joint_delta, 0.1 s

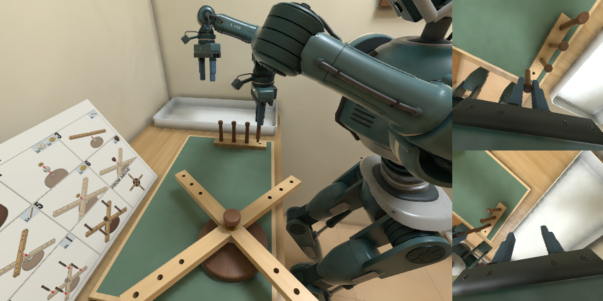R joints 97 37 -74 56 -85 105 -30, 581 -288 230, 0 21 -98, 78 -61 -13, 54. L joints 114 -6 -105 88 -65 75 -78, 364 -113 143, 0 0 -100, 26 -97 0, 16. Torso joints 376. Base. Camera 363 548 474, 14 -81 -57, -99 -16 -2

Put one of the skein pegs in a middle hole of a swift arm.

R501499500499500501500500 L530583478564514490547484 T499 B500500500
